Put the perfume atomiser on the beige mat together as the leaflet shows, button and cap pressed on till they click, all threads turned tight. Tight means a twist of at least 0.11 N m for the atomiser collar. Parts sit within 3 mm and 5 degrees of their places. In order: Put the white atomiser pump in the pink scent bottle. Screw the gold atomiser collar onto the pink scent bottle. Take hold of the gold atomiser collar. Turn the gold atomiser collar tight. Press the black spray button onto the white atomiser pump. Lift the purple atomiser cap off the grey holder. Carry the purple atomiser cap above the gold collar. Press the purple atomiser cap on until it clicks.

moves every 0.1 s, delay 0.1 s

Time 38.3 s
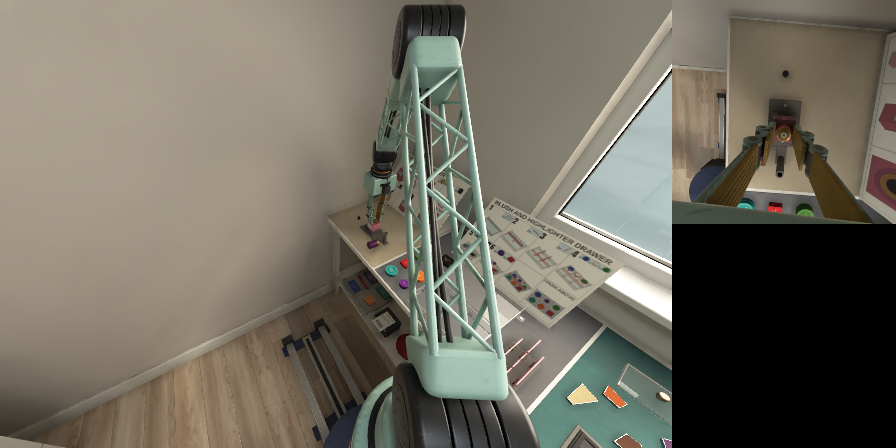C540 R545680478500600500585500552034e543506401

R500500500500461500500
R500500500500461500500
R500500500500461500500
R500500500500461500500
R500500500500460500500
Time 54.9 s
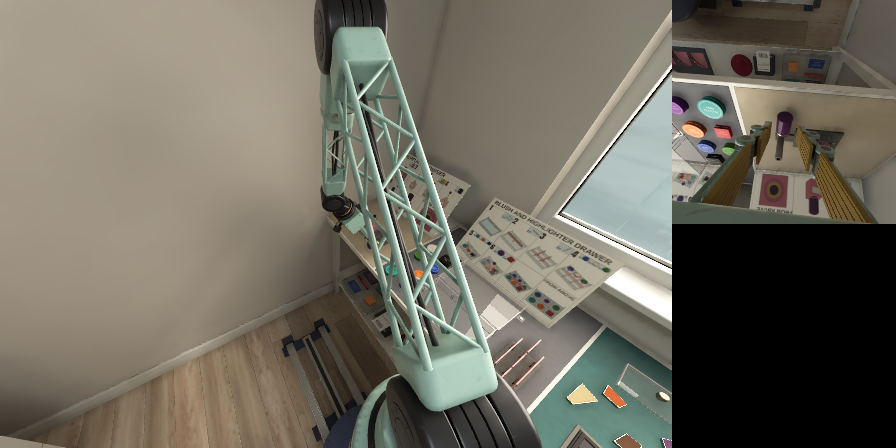C540 R536687448549584524456500590050e504502394

R507518502
R506514503
R505510502
R502504501
hold
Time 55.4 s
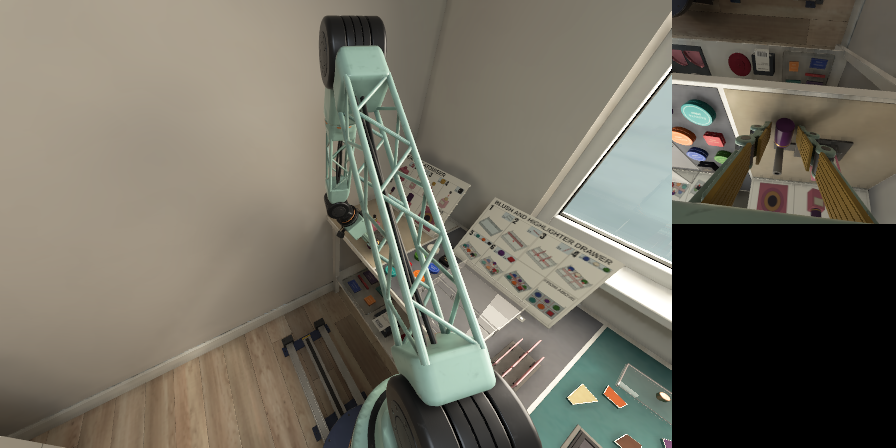C540 R539695449549584524455501589050e505510400

hold
R500500500500500500460
R500500500500500500460
R500500500500500500460
R500500500500500500460
hold
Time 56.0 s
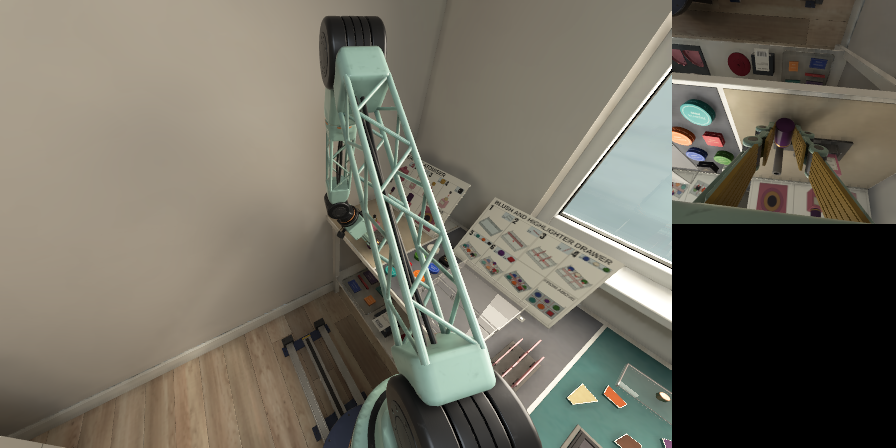C540 R539695449549584524455500589034e505510400

hold
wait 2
R500489500
R500475500
R500460501
R502454504
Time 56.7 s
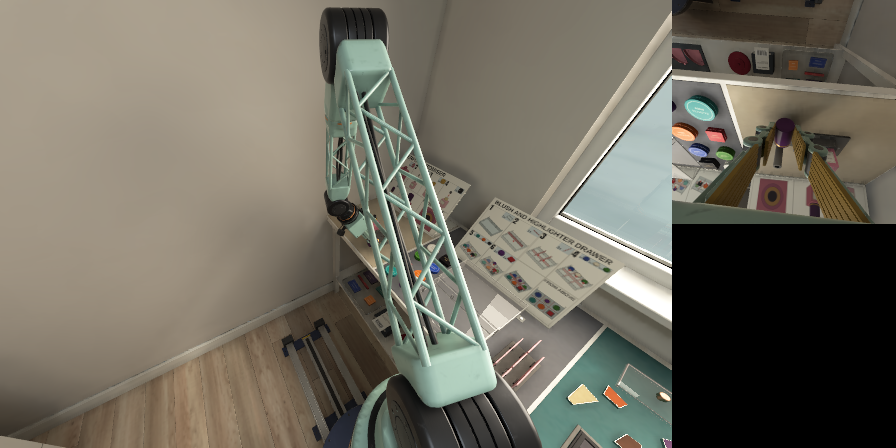C540 R539690449549584525455500589033e506505397

R504455510498502504500
R505463515497503509500
R504478514496503512500
R502490509496503513500
R502496507497502512500
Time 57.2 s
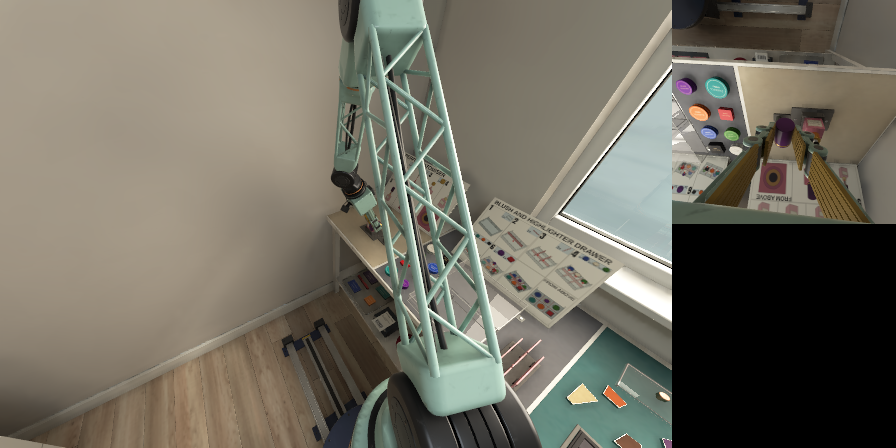C540 R540669454540590520458499591033e516488385

R502497506497502513500
R501497506497503513500
R502497507496503513500
R502497508496502513500
R502497508497502514500
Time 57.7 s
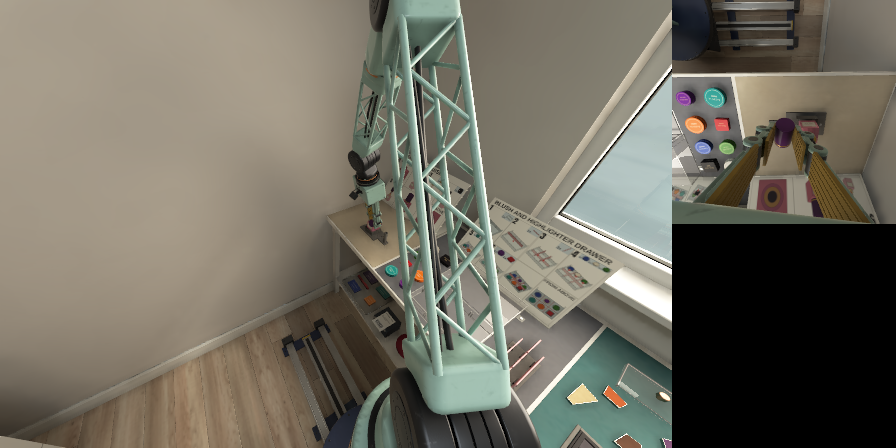C540 R541667457521597512463496593033e529485384

R502498508497503514500
R503498507497503514500
R503498510496503516500
R503498512495504518500
R503498513495504519500
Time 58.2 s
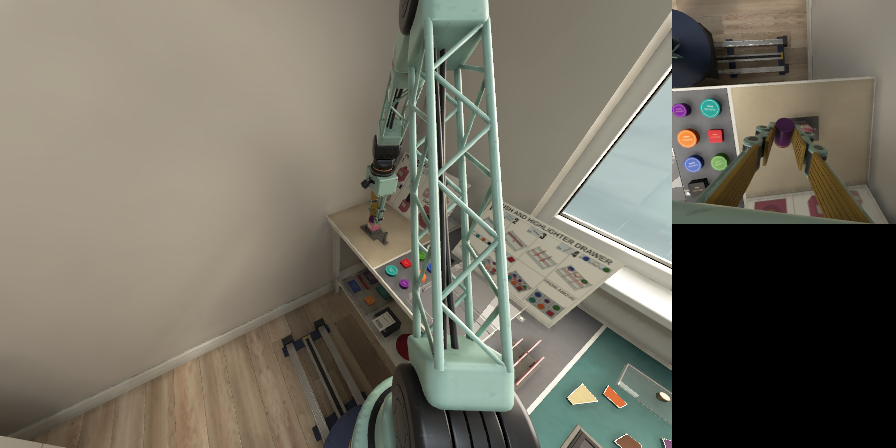C540 R542665461498600505469495595033e542487386

R504498516495504523500
R505496520494506528500
R506496523492507532500
R506496523492507533500
R506497519494506529500
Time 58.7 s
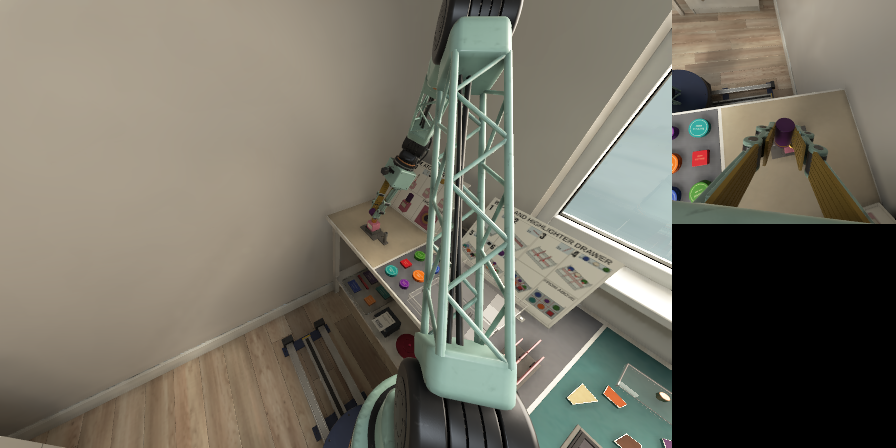C540 R544663471459591494480497598033e563501395

R504499513496505524500
R502502508498504516500
R502506505499503508500
R501507503
R500506501
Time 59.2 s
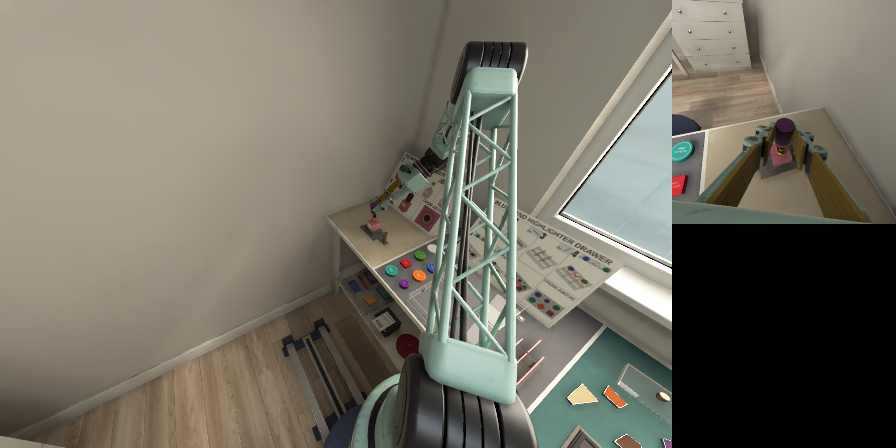C540 R546662477430571491488500599033e580520404

R500504500
hold
R501501500500500500500
hold
R500501500
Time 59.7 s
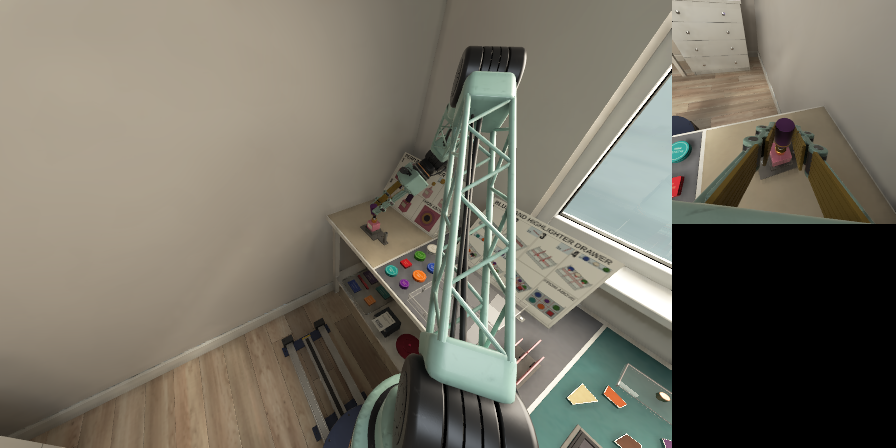C540 R546664478430571492488500599033e580522404

hold
hold
hold
R499506500
R498513500
R497515500
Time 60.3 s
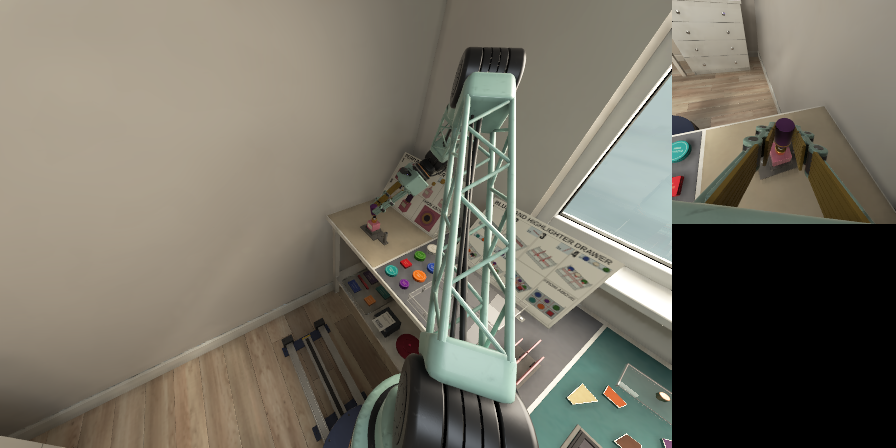C540 R546665478430571492488500599033e580522405

R498511500
R499508500
R500506499
R500504499
R500502500
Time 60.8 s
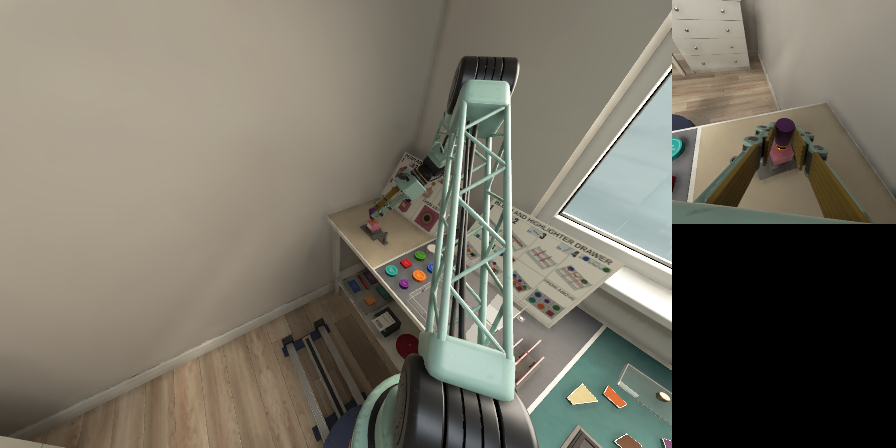C540 R545671478430571492488500599033e581526407

hold
R501501500
R502501500
R503501501
R503501501500500503500
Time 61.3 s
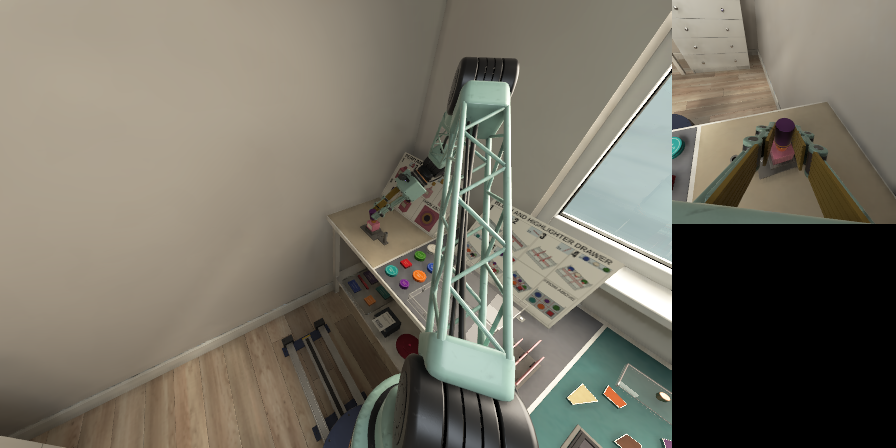C540 R546672478430571492488500599033e581527407

R503502500500500506500
R503503500499500509500
R503503501499501512500
R502504501499501512500
R501504500499500511500
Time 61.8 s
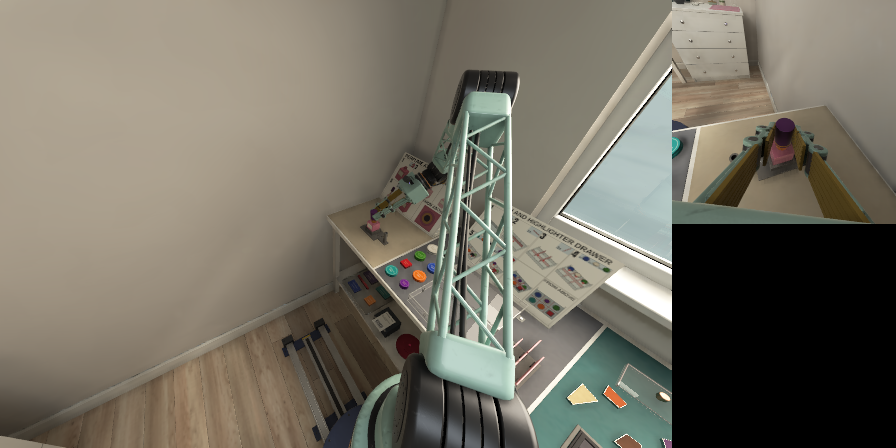C540 R547673478423563491488500599033e586534409

hold
hold
hold
R498497500
R498492500500500498500
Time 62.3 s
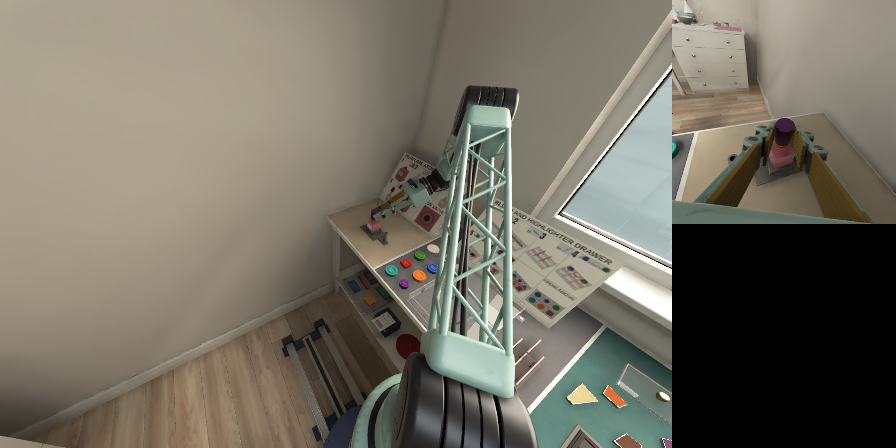C540 R548673478417555490488500599033e590541411

R497491499501500494500
R496496499501500489500
R495499499501500488500
R496500500501500489500
R497500500501499491500
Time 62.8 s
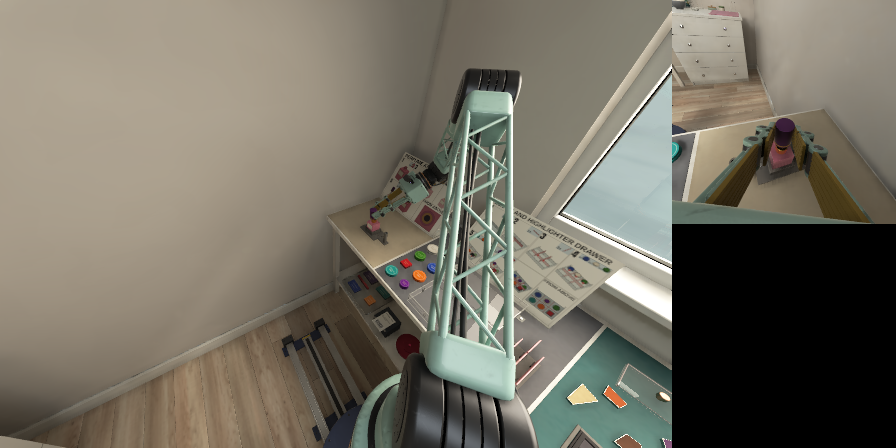C540 R546671478424564492489500599033e585531408

R497500500500499494500
R498502500500500497500
R499504500
R500504500
R500503500
